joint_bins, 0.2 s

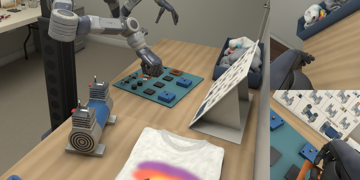R joints 48 85 -103 107 44 -67 77, 511 -172 893, 1 0 -100, 100 -8 1, 2, tips 18 34 107, 18 57 108, 7 45 63, -10 43 55, -22 42 51. L joints 93 47 -52 116 50 -98 5, 374 447 974, 0 0 -100, -97 -26 0, 96, tips 15 12 123, 21 -106 124, 4 -106 125, -13 -107 122, -28 -104 102. Torso joints 556. Base. Camera 847 -1200 1425, -32 81 -49, 92 40 5

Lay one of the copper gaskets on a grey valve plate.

161 143 135 141 149 145 98 1 128 128 128 128 128 128 128 128 128 128 128 128 128 128 128 128 128 128 128 128 128 128 255 128 128 128 128 128 128 128 128 128 128 128 128 128 128 128 128 128 128 128
